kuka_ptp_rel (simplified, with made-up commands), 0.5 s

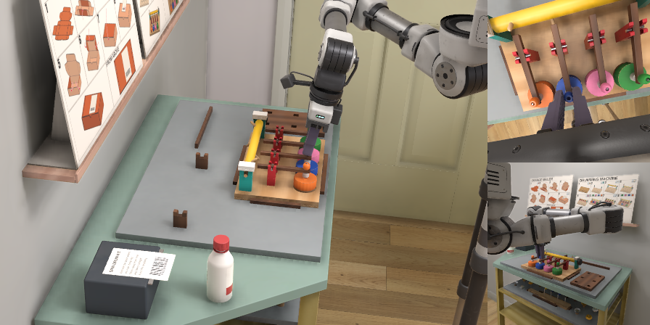R joints 39 98 -81 141 -89 90 -87, 531 170 97, 18 3 -98, 18 -98 0, 14. Torso joints 620. Base. Camera 226 1707 953, 24 -83 -50, -95 -31 4

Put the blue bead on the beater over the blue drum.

PTP_REL {A1 -0.16, A2 -0.48, A3 -1.60, A4 0.25, A5 -1.55, A6 -0.59, A7 0.34}
GRIP(9.7)
